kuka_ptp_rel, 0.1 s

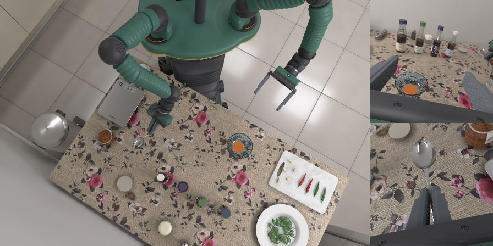R joints 44 54 52 131 67 -67 143, 474 -304 881, 37 -48 -79, -80 -60 0, 8. L joints 51 37 7 130 80 73 13, 451 230 1020, 63 -74 -25, -76 -64 -1, 110. Torso joints 653. Base. Camera 759 -187 2224, -21 4 -98, 16 99 0

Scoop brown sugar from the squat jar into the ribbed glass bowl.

R: PTP_REL {A1 2.78, A2 -0.81, A3 -0.70, A4 -0.56, A5 -0.18, A6 2.25, A7 -1.78}
R: GRIP(0.0)
